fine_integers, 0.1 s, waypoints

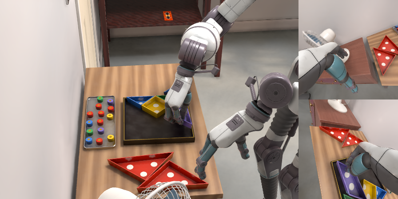R 515 -79 76, -13 -5 -99, 91 40 -14, 0, tips 21 49 153, 30 66 154, 6 68 154. L 591 317 247, 0 0 -100, -100 0 0, 119, tips 21 13 152, 30 -130 154, 6 -130 154. Base. Camera 1117 1041 1132, -31 -73 -61, -91 40 -1
51529,-7926,7625,-16727,-25623,1750,0,2128,4924,15316,3001,6612,15425,603,6833,15413,59069,31710,24719,22216,-22211,0,11900,2139,1349,15194,2993,-12957,15361,580,-13008,15449,0,0,0

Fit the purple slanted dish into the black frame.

51617,-7660,5951,-17264,-25246,2000,0,2441,7304,14414,2910,5116,14808,647,6105,15077,59076,31653,24760,22216,-22211,-1,11900,2134,1347,15195,2996,-12955,15362,580,-13005,15450,-13,6,-5
